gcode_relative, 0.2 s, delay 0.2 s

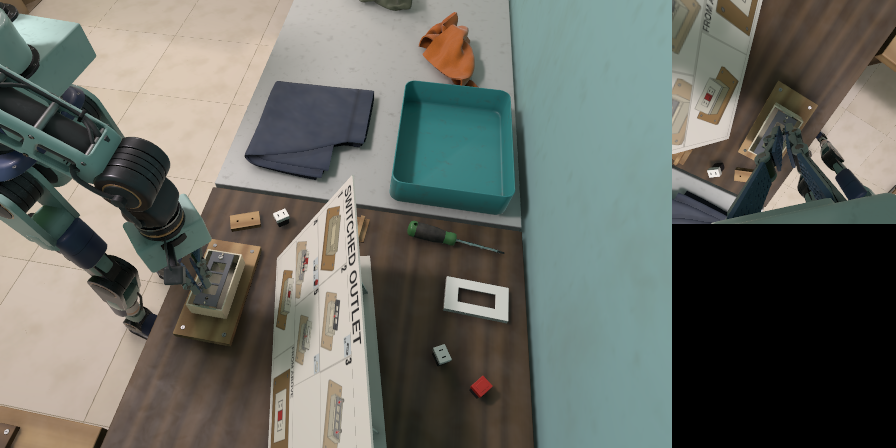R 503 -248 921, 0 0 -100, -64 -77 0, 7. Base. Camera 823 -512 1601, -15 53 -83, 97 26 -1

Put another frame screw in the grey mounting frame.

G91 G1 X-0.7 Y-1.0 Z-6.3 A0.0 B0.0 C0.0 S0.0
